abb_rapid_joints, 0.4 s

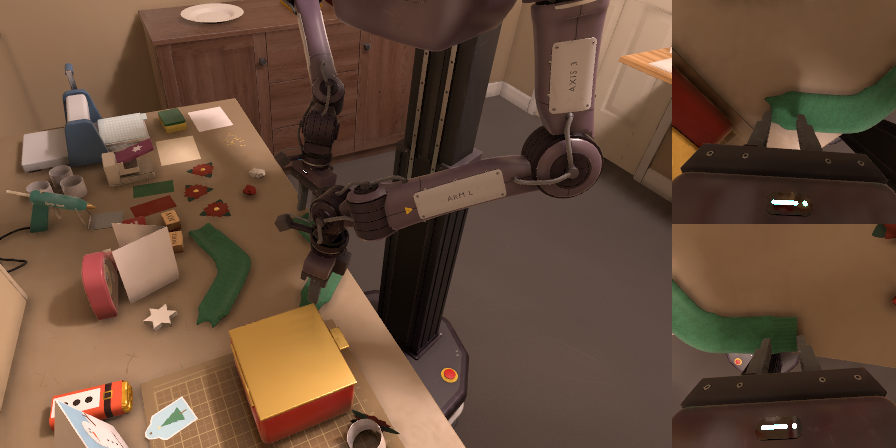R joints -37 38 -46 107 24 -49 45, 136 -172 36, 19 -2 -98, -13 -99 0, 36. L joints -1 20 -49 88 -30 -60 14, 291 26 35, 6 -14 -99, -91 -41 0, 36. Torso joints 900. Base. Camera 749 505 747, -56 -53 -64, -70 71 2
T_ROB_R: MoveAbsJ [-37.0,37.9,-46.2,107.1,23.6,-49.1,44.9], vmax, fine, tool0;
T_ROB_R: g_MoveTo 36.1;
T_ROB_L: MoveAbsJ [-0.9,20.4,-49.2,88.3,-29.9,-59.9,13.7], vmax, fine, tool0;
T_ROB_L: g_MoveTo 35.8;
Set_torso [899.7];
Set_base [0.0,0.0,0.0];

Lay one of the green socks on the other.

T_ROB_R: MoveAbsJ [-34.5,34.6,-45.4,100.8,20.2,-46.7,45.8], vmax, fine, tool0;
T_ROB_R: g_MoveTo 0.1;
T_ROB_L: MoveAbsJ [1.4,18.6,-52.3,81.6,-25.9,-56.0,11.7], vmax, fine, tool0;
T_ROB_L: g_MoveTo 0.0;
